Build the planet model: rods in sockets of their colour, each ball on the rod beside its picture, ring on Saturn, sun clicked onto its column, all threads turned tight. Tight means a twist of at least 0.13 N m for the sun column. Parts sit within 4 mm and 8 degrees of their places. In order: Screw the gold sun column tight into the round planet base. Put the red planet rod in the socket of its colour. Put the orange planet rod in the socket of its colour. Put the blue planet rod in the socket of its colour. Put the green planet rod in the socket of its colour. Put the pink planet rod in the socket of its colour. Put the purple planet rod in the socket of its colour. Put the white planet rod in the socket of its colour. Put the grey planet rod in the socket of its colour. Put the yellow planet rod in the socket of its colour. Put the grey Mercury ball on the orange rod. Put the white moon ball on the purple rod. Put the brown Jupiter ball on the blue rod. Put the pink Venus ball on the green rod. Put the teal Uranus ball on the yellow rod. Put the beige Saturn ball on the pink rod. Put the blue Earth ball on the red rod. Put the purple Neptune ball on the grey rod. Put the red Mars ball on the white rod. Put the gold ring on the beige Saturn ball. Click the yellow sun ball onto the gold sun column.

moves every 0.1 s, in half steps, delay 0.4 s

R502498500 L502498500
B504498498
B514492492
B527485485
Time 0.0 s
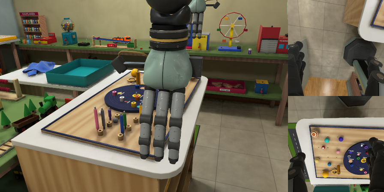C524 R558540518500600499472499404126t500425645i523574647m500574647r477574647e623444547 L510556340500600500527500596126t500576645i523426647m500426647r477426647e567457299

R496506509 B538478479
B543475476
B544474476
B539477479
B529483484
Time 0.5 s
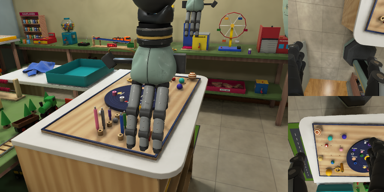C524 R555539525499600500469500405126t500425645i523574647m500574647r477574647e621444552 L502556349500600501530500595126t500576645i523426647m500426647r477426647e559457306

B516491490
hold
hold
hold
hold
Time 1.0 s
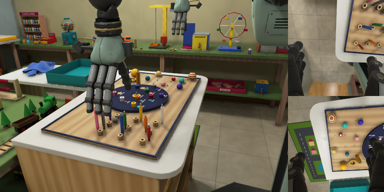C524 R547540552500600499462499407126t500425645i523574647m500574647r477574647e616444572 L480556380500600499537500593126t500576645i523426647m500426647r477426647e534457331

hold
hold
hold
hold
hold
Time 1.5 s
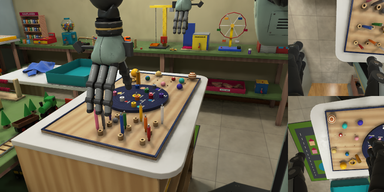C524 R548539550499600500462499408126t500425645i523574647m500574647r477574647e616444573 L481556379500600500538500593126t500576645i523426647m500426647r477426647e532457333

hold
Ri500502499r500502499
Ri500509496r500509496
Ri500514493r500514493
Ri500522487r500522487
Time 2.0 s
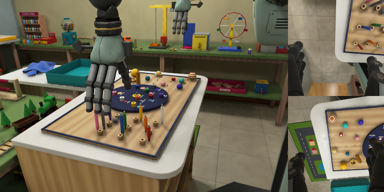C524 R548539551499600499462499408126t500425645i523574647m500574647r477574647e616444573 L481556379500600500538500593126t500576645i523426647m500426647r477426647e532457333

Ri500516490r500516490
Ri500513491r500513491
Ri500508494r500508494
Ri500506495r500506495
Ri500504497r500504497
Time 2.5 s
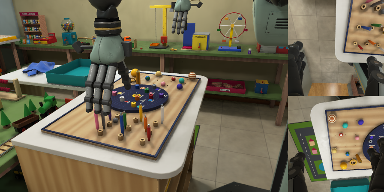C524 R547540551500600499462499408126t500425645i523587641m500574647r477587641e616444573 L481556380500600500538500593126t500576645i523426647m500426647r477426647e532457333

Li500499500r500499500
Ri500501499r500501499 Li500492496r500492496
Li500483492r500483492
Li500481489r500481489
hold
Li500491493r500491493
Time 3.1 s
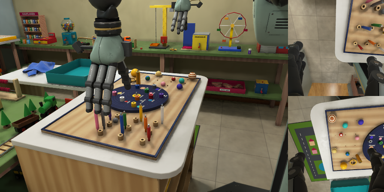C524 R547540551500600499462499408126t500424645i523602629m500574647r477602629e616444573 L481556380500600500538500593126t500576645i523426647m500426647r477426647e532457333

hold
hold
hold
Li500495496r500495496
R503498503
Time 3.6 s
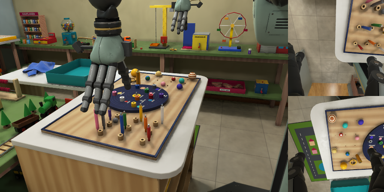C524 R547540551500600499462499408126t500424645i523602629m500574647r477602629e616444573 L481556380500600500538500593126t500576645i523408638m500426647r477408638e532457333

R504496509500500502500
R505494515 Li500496496r500496496
R508492522497500503500 Li500496497r500496497
R509492526497498505500e525502505
R511492533497498505500e528502504 Li500496496r500496496
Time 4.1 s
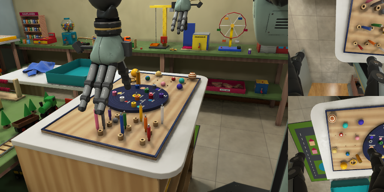C524 R548539551499600499462499408126t500424645i523602629m500574647r477602629e616444573 L481556380500600500538500593126t500576645i523402633m500426647r477402633e532457333

R512488537497498505500e533506507 Li500498498r500498498
R516490542494498507500e539510508
R519492545494496509500e543514509
R521492547494496509500e547518510
R523494548492494510500e548524512
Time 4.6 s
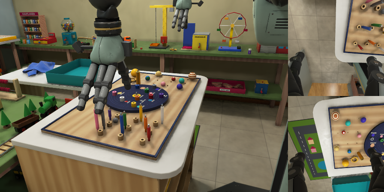C524 R549538558496600497463496407126t500424645i523602629m500574647r477602629e623445575 L481556380500600500538500593126t500576645i523398630m500426647r477398630e532457333

R523498546491494512500e550528513
R524504542491492514500e551534511
R524508540488490516500e551542511
R523512536488486518500e548550512
R522520531488484518500e545552512
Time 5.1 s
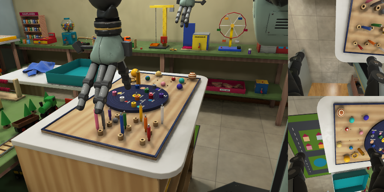C524 R554536571487599489468486406126t500424645i523602629m500574647r477602629e636450578 L481556380500600500538500593126t500576645i523397629m500426647r477397629e532457333

R517528524488482520500e538560512
R509532516487480524500e534568511
R501536504486476526500e526574512
R495542495488472526500e516576512
R485546485490470529500e504582511
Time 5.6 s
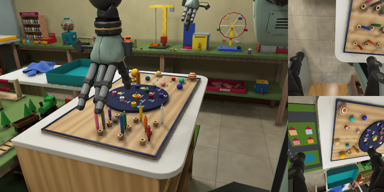C524 R559539580475594478481473406126t500424645i523602629m500574647r477602629e651462581 L481556380500600500538500593126t500576645i523397629m500426647r477397629e532457333

R475546474489468530500e493588513
R463546461491464533500e481588510
R454544449493462535500e467586511
R445538439494460536500e456578507
R439534430496456538500e441572506
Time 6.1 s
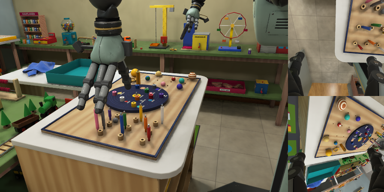C524 R557551580459581457515460410126t500424645i523602629m500574647r477602629e657483584 L481556380500600500538500593126t500576645i523397629m500426647r477397629e532457333

R431528422499454541500e427568505
R426522415502454539500e418558501
R427514409504452540500e411544497
R430508405506450540500e405530494
R433506402508450540500e400520491
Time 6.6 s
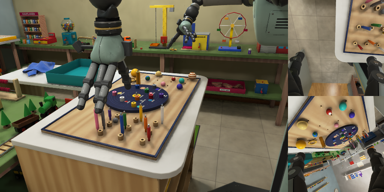C524 R542562565456563436561468427126t500424645i523602629m500574647r477602629e647505586 L481556380500600500538500593126t500576645i523397629m500426647r477397629e532457333

R436504405512452539500e396512488
R443504410515452536500e395496484
R450506416518452530500e392484479
R457510425523454527500e397472476
R462512437526458524500e403462473
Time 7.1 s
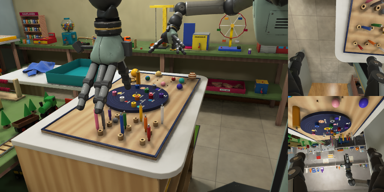C524 R524565542467552422591496459126t500424645i523602629m500574647r477602629e623515586 L481556380500600500538500593126t500576645i523397629m500426647r477397629e532457333

R468514450528460520500e407456468
R473516466531460517500e412450461
R476514480536462516500e419446460
R475510495536464516500e427442458
R476504505536466514500e434440455
